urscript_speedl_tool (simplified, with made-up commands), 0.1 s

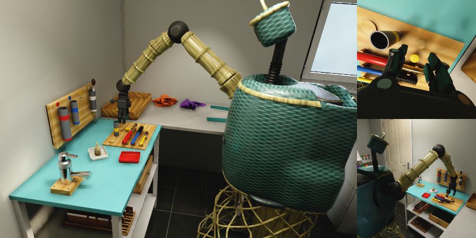R -328 633 1376, -3 100 -1, 11 1 99, 52. Base. Camera 731, 3 40 91, 100 -7 0

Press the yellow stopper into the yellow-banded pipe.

speedl(in_tool([-0.003, 0.000, 0.000, -0.01, -0.03, 0.00]), a=5)
rq_move(138)
set_base([0.000, 0.000, 0.00])
